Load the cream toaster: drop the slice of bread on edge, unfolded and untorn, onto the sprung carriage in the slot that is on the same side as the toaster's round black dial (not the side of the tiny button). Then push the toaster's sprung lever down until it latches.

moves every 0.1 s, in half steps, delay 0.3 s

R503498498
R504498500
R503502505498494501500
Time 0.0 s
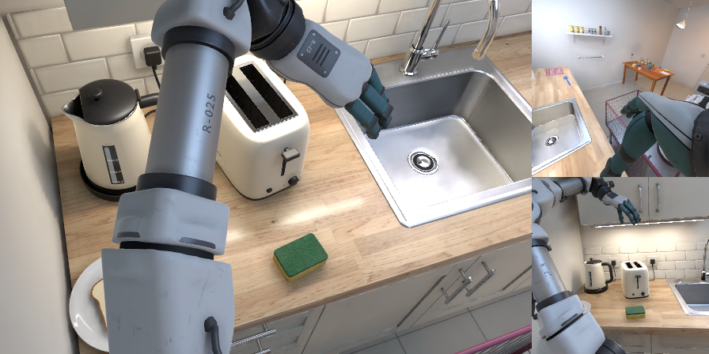C553 R534603359525589539585499448096t515488623i521606624m504606625r487607622e495600265

R502510515497486502500
R501520525495476503500e503496493
R500530535495466503500e504496491
R496540543493458504500e506494487
R488548550493450504500e511490484
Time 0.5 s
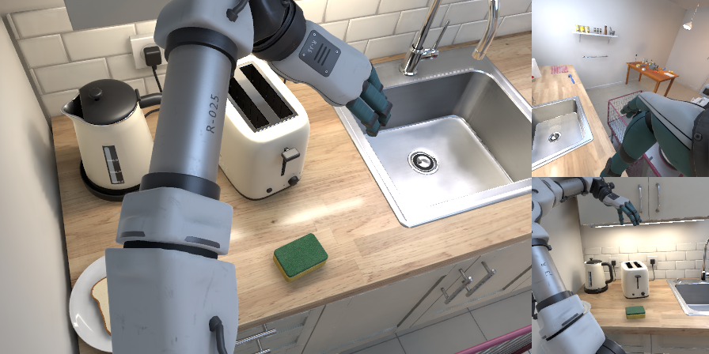C553 R534606362520590539590499456096t515488623i521606624m504606625r487607622e496599264

R480556555493442504500e515490482
R472562557495436503500e516488481
R460570557497430502500e519486477
R454572554500426500500e521486477
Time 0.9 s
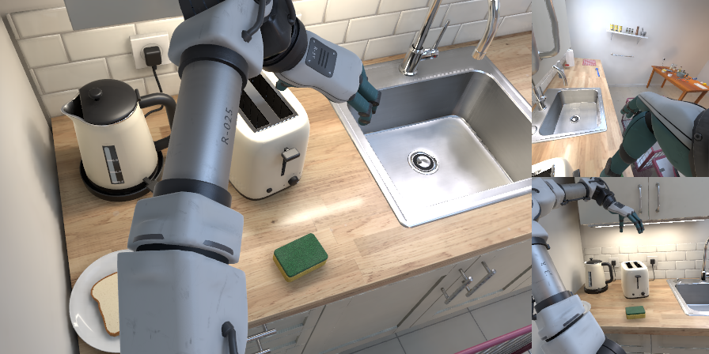C553 R530616372505592538599500489096t515488623i521606624m504606625r487607622e498597261

R445572548503426498500e523486476
R437574539507426496500e524486478
R432574530510426494500e526486477
R430570520515428491500e527486479
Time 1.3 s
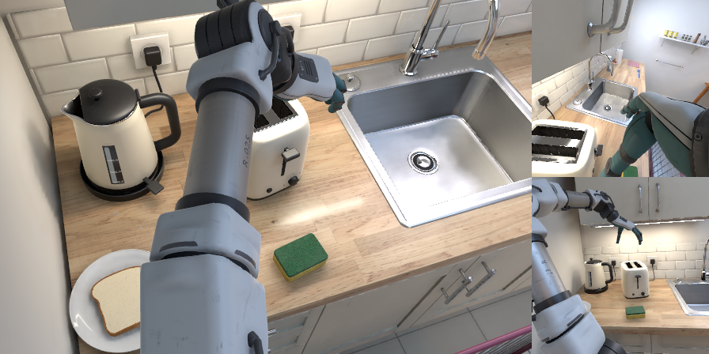C553 R520631383486593534592499539096t515488623i521606624m504606625r487607622e503595257

R429564511520432490500e528486480
R433556499523440488500e527486483
R438552491527444486500e528486485
R445546482528450485500e527488486
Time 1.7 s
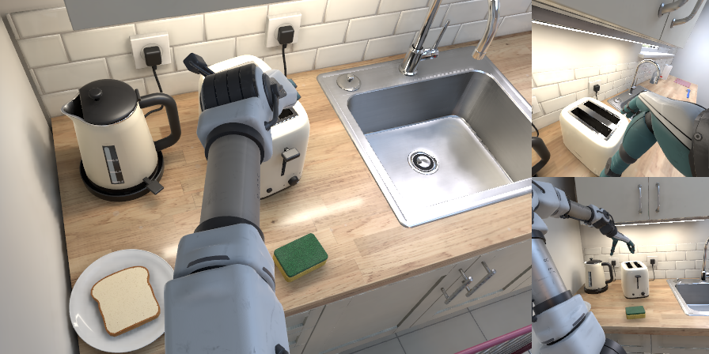C553 R505646388476591532562489578096t515488623i521606624m504606625r487607622e508592253

R456540478528458485500
R463532474528464485500
R471526471527470486500e522490494
R475520471524476485500e520492495
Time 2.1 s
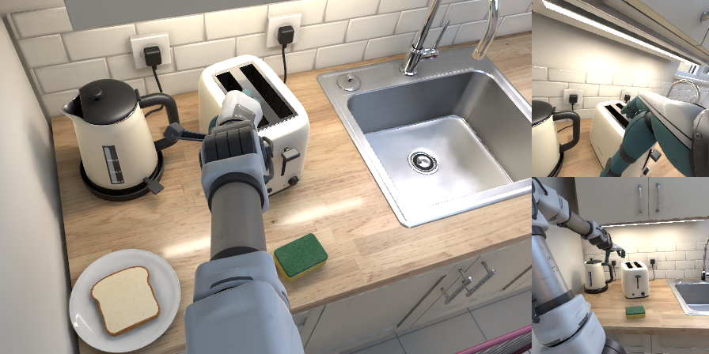C553 R493656386473587540529468590096t515488623i521606624m504606625r487607622e513589250

R484516474522482486500e518494498
R491510477519486488500e516494499
R495508480514490492500e512496500
R498504485510494494500e509496499
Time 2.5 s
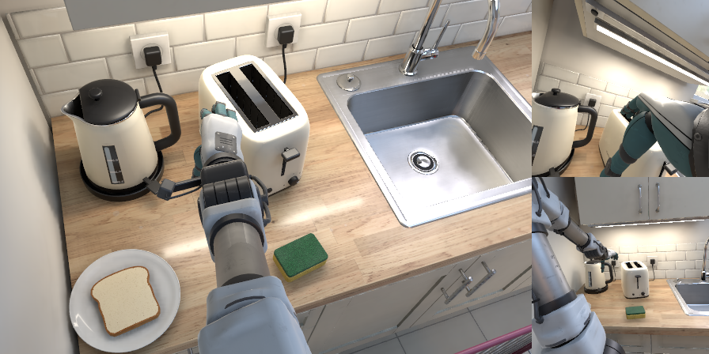C553 R487661381474582550509450586096t515488623i521606624m504606625r487607622e518588249

R499500491505496497500e504498500
hold
hold
hold
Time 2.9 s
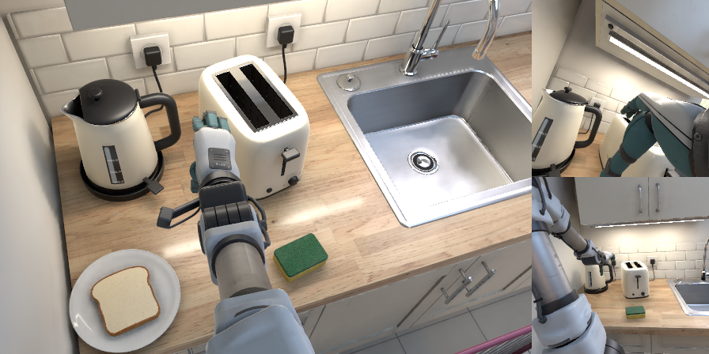C553 R486663378475579555501443582096t515488623i521606624m504606625r487607622e519587249

hold
R503496498
R505494497
R507494496
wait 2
R502496499
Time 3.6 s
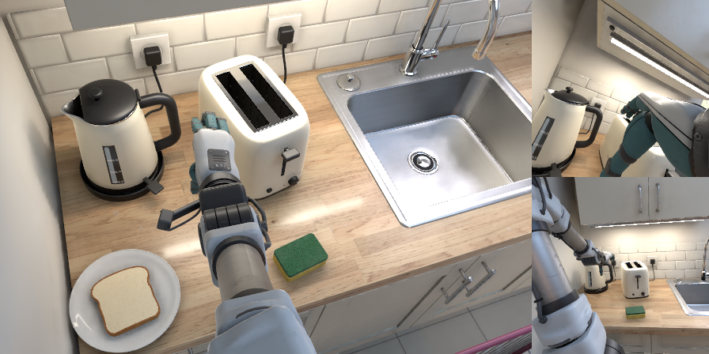C553 R486662378475580555501443582096t515488623i521606624m504606625r487607622e520587249

Rt500501500i500499500m500499500r500499500
R494504490501496502500t500502500
R484514477504490502500t500503501i500497501m500497500r500497500
R470528462504482502500i500498501m500497500
R458538451505476504500t500503501i500497501r500498500
R447546441503472505500t500504501i500497501m500500501r500497500
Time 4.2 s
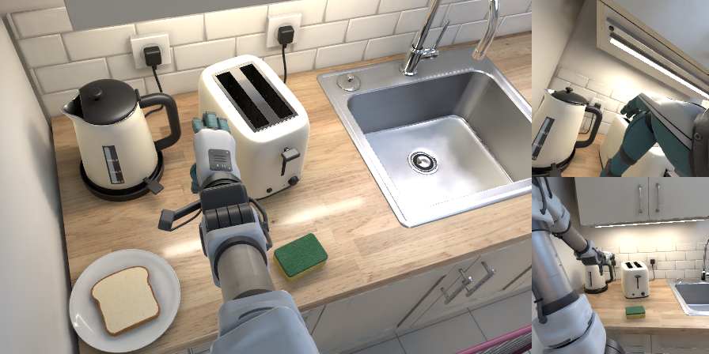C553 R485663377474579555500443582096t515490623i521604624m504606625r488606622e522586249

R440552433503468505500t500502500i500499500m500499500
R438554430506468506500t500504500i500496500m500496500r500495500
R437556428506466506500t500504500m500494500r500495500
R434558428506466506500t500505500i500496500r500495500
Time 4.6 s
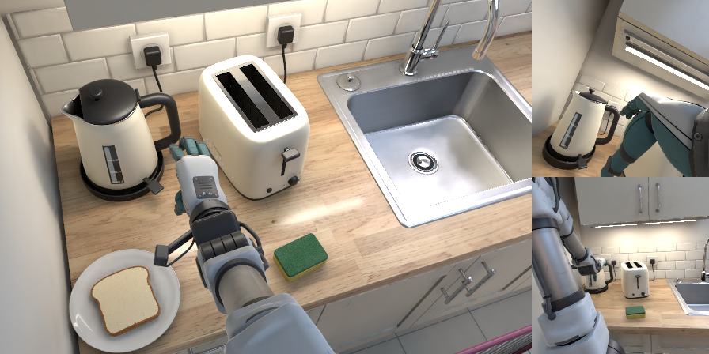C553 R475672366462577552487440579094t515494625i521601626m504603626r488602622e524585254

R438556433504466507500t500504500i500496500m500496500r500495500e417536506
R441554435503468505500t500504500m500496500r500496500
R449544444503472505500t500503500i500497500m500496500r500497500
R460534454505478504500i500497500m500495500r500498500
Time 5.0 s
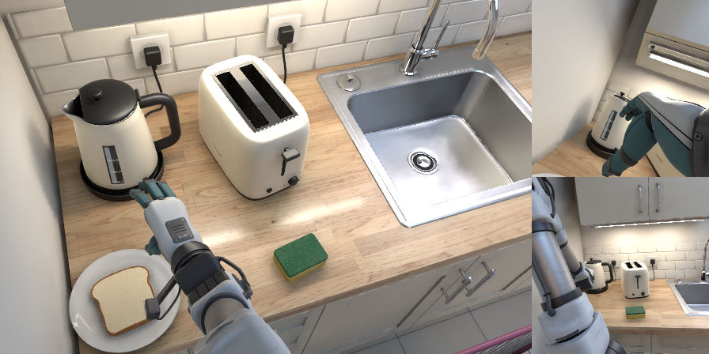C553 R461684352448573545472436571083t515499625i521596626m504598626r488596622e511591255

R470526467502482503500i500501500m500500499
R482514478501488502500i500501500m500499500
R490506487t500501500i500500499
R498502492i500499500m500499500
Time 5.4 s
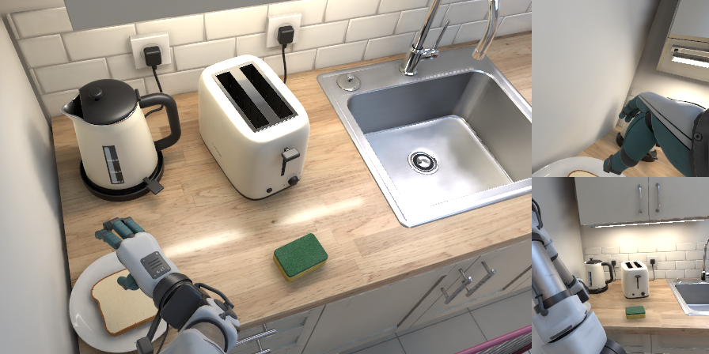C553 R450693341439570537461433563075t515502625i521592626m504592626r488592622e499597256

Rm500499500
Rt500501500i500499500
hold
Rt499500500m500499500
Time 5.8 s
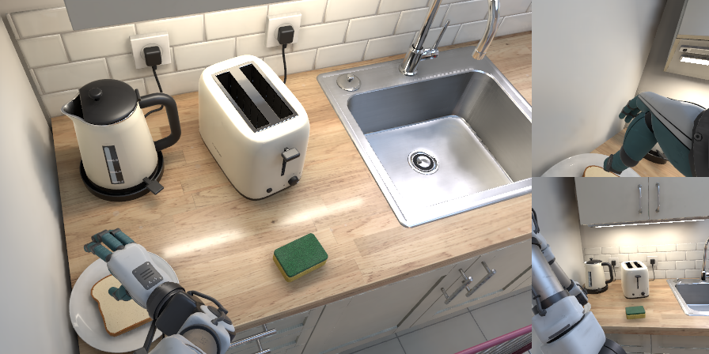C553 R448695338437570534459433562074t515503625i521592626m504592625r488592622e497598256

R491502496
R473510491500498500500
R456520485
R449530482
R458538486e443546483
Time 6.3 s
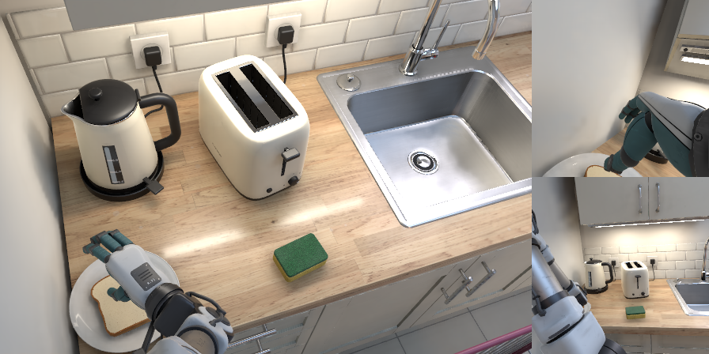C553 R445697338437570534459433562073t515503625i521591625m504591625r488592622e495600255

R478542490
R502532499503494501500
R522514505506486499500
R534502510509476495500
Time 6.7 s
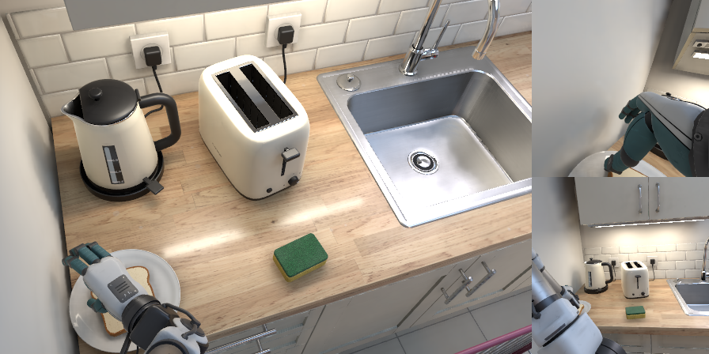C553 R436705335437570534459433562073t515503625i521591625m504591625r488592622e484608252

R536496509510468494500
R536496509512466493500t500499500
R537496507511466491500
R539496506511464491500
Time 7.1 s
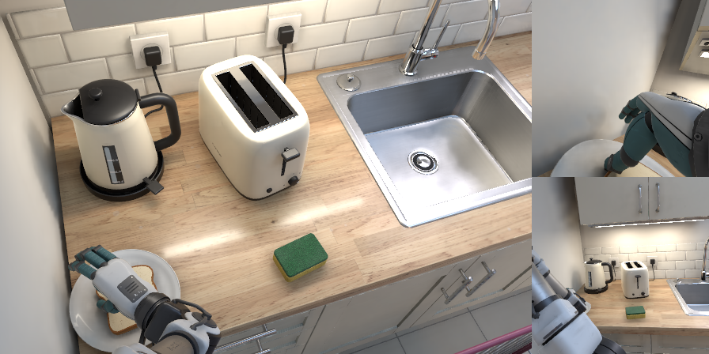C553 R441707336434570528448431551072t515504625i521591625m504591625r488592622e481611260

R537496507509464492500e494518551
R536498509507466493500e493520546
R532498506505470492500e495516541
R528496504504476495500
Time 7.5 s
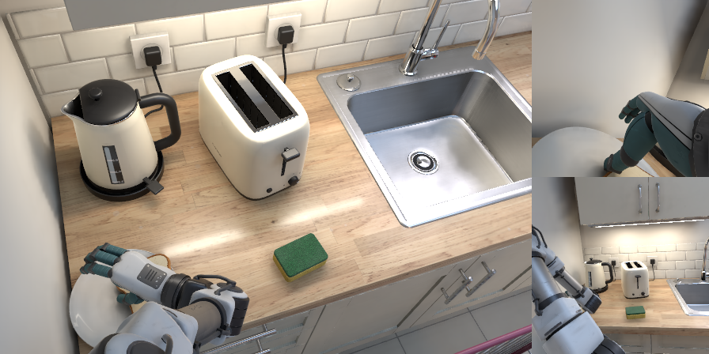C553 R448707337433572517434431530073t515503625i521591625m504591625r488592622e481613271

R520496502504484495500t500501500i500498500m500498500r500498500
R510486501503486498500i500499500m500499500r500494500
R503470501502484499500t500499500i500499500m500499500r500499500
R506456501501480502500t500504500i500496500m500496500r500497500e529476513
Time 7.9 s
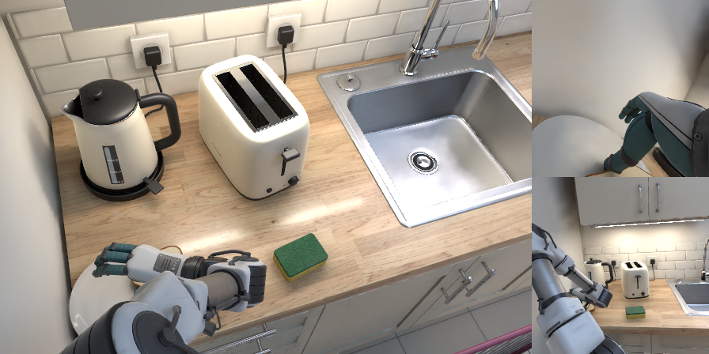C553 R454707338434575508427434516073t515503625i521591625m504590625r488591622e480616278

R511450503501474502500i500495500m500495500r500496500e545468527
R534460510502468503500i500495500m500495500r500495500e555472555
R562476516502464503500t500505500i500495500m500495500r500495500e559484581
R583490524502462503500t500503500i500495500m500495500r500495500e562496598
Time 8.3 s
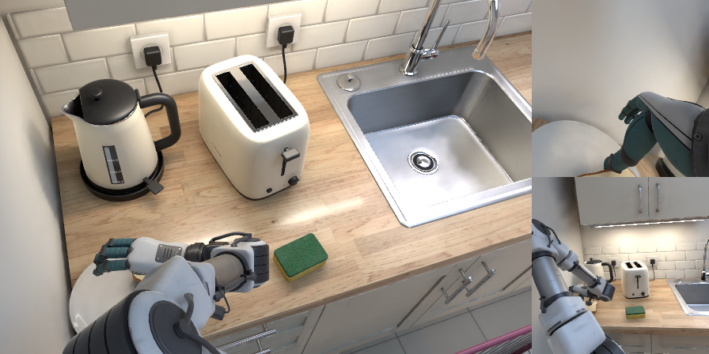C553 R454700338434575500425434505066t515506625i521587625m504586625r488586622e486611281

R588496525502462503500t500505500i500495500m500495500r500495500e562504598
R591502526501462502500t500509500i500495500m500495500r500495500e566510596
R587508524501464502500t500506500i500495500m500495500r500495500e563516588
R574520520501472502500i500495500m500495500r500496500e554520577
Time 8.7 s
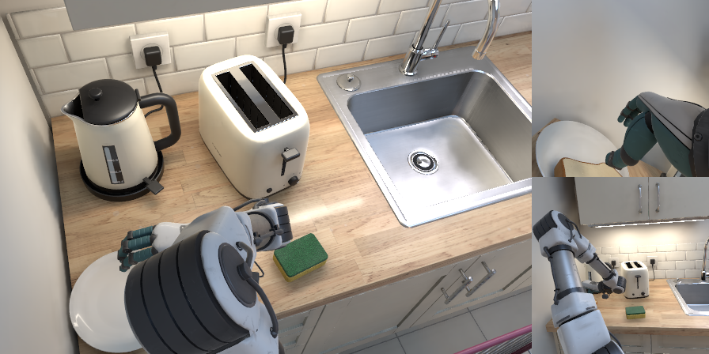C553 R469697342434573484428432484055t515510625i521581625m504580625r488580622e498609298

R549534515501484502500t500504500i500496500m500496500r500497500e538524561
R529538508500492500500t500501500i501500500m500499500e526522545
R517530504t500502500i500499500m500499500e517516532
R507516500e510510517
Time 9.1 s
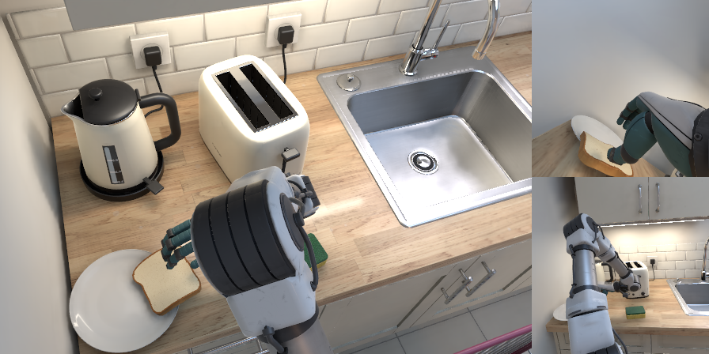C553 R483702346437573472434432470042t515517625i521575625m504574625r488575622e509613314

Rt500502500i500498500
hold
hold
R501506502500502500500t499503500i500498500m500498500r500498500
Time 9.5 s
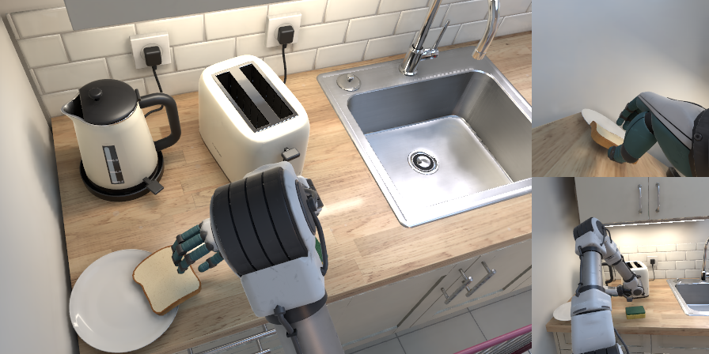C553 R485707347438573471434432469039t516519625i521573625m504573625r488574622e512615318

R499516506500504500500i500499500m500499500r500495500e508506514
R494522509500506500500t500504500i500496500m500496500e519506519
R489522509500508500500t500503499i500499500m500499500r500496500e525504518
R481518500t500504500i500496500m500496500e522500512
R476510491t500503500i500499500m500499500r500497500e519494505
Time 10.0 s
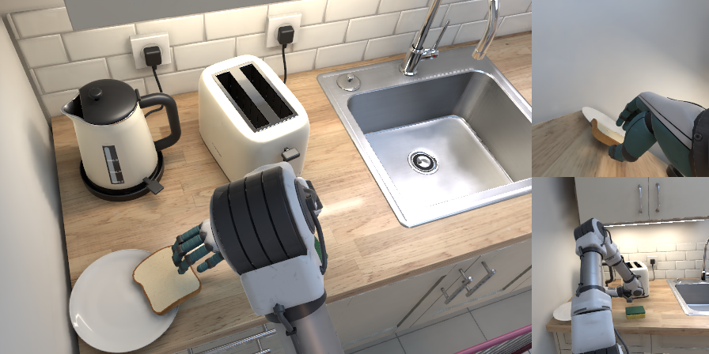C553 R484709348438573472433432470035t515522625i521572625m504572625r488571622e514616320

R474504488t500503500i500496500m500496500e508494498
R474502488i500498500m500499500r500495500
R483500492m500499500r500495500
R495496496t500501500i500499500m500499500
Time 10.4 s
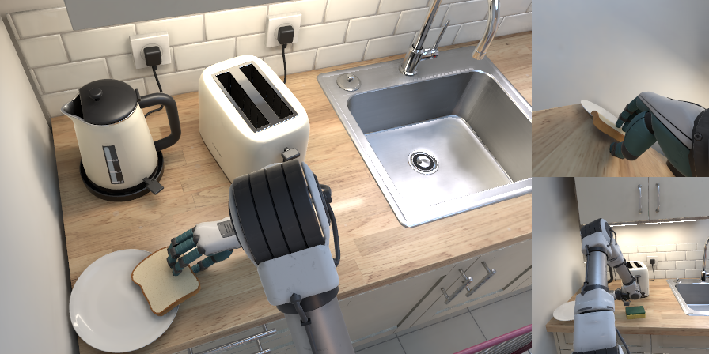C553 R480713348437573474432432472027t515526625i521568625m504569625r488567622e517615322

hold
R504494500i500499500r500498500
Rt500501500i500499500m500499500
R504494500t500504500i500495500m500495500
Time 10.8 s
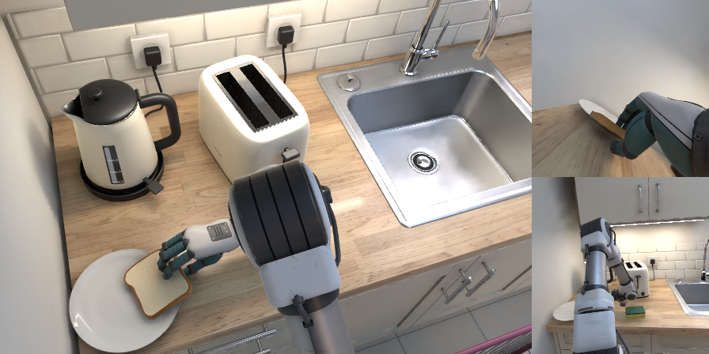C553 R477713346437573474432432472023t515528624i521566625m504567625r488562622e516615321

Ri500495500
R504494500t500504500i500494500m500495500r500498500
Rt500502500i500498500m500499500r500496500
R504494500i500498499m500499499r500495500
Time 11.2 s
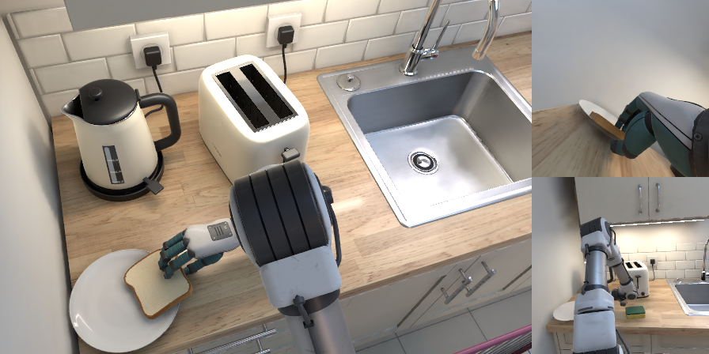C553 R477713346437573474432432472018t515531624i521563626m504564626r488561622e517614321

Rt500502499i500498499m500498499r500495500
R504494500
R504494500
R503492501
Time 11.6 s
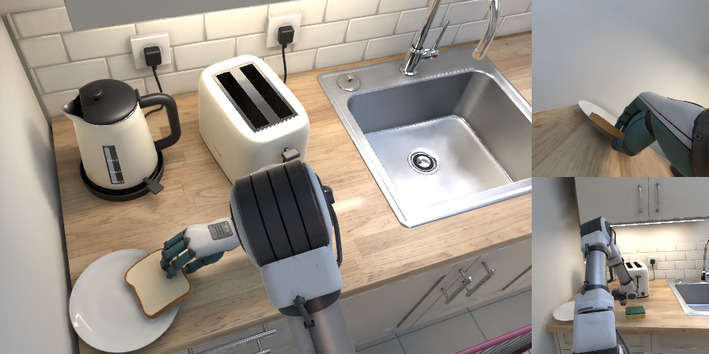C553 R477712347437573474432432472013t515533624i521560625m504562625r488557622e517614320

R502494499
hold
hold
hold
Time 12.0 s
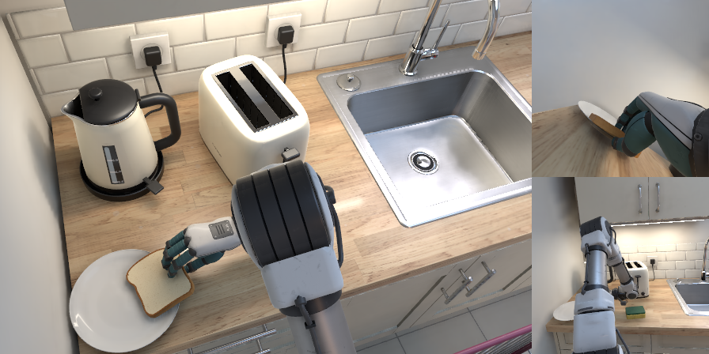C553 R477711347437573474432432472011t516534624i521560625m504560625r488555622e517614320

R501486497502500499500t500502500i500498500
R498476497t500503500
R497464495502500496500
R495458496503500493500m500499500
R492446495504500491500t500502499i500498499
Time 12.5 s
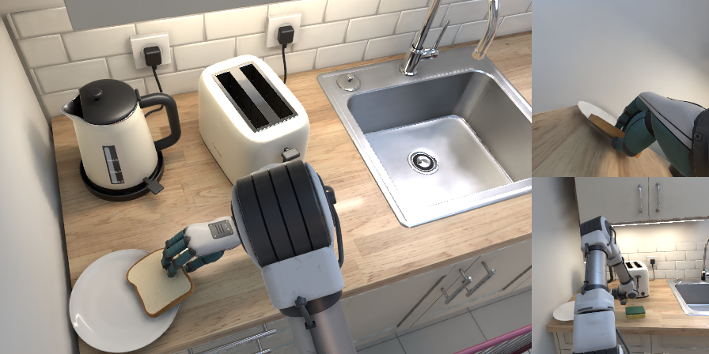C553 R477710347437574474432432472010t516535624i521559625m504560625r488555622e518612318

R491438494506502487500r500499500
R489428493509502480500m500499500
R486424492510500478500
R486426492511500477500
